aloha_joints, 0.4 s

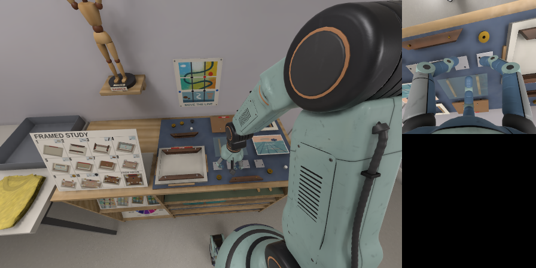R joints -9 23 132 -3 20 -37, 350 53 91, 1 -1 -100, 66 75 0, 46, tips 0 -31 147, 27 16 146, -27 15 147. Torso joints 312. Base. Camera 44 205 737, 60 -4 -80, -7 -100 0
[-0.150, 0.399, 2.305, -0.059, 0.343, -0.649, 0.32, 0.000, -0.031, 0.147, 0.027, 0.016, 0.146, -0.027, 0.015, 0.147, 0.312, 0.000, 0.000, 0.000]

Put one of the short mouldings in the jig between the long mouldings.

[0.058, 0.358, 2.423, 0.018, 0.280, -0.206, 0.32, 0.000, -0.031, 0.147, 0.027, 0.016, 0.146, -0.027, 0.015, 0.146, 0.312, 0.000, 0.000, 0.000]
